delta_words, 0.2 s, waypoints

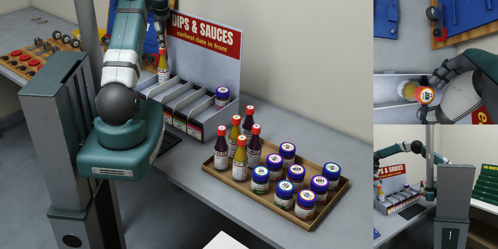R -119 706 1552, 10 91 -41, -9 42 90, 42, tips 15 18 124, 24 75 126, 7 75 125. Base. Camera 963, -2 58 81, 100 3 0

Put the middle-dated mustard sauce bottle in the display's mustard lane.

R right 21 up 37 near 88 tipnear 1 cw 31 tipleft 6 open 1t500501500i500500500m500500500 B500500500
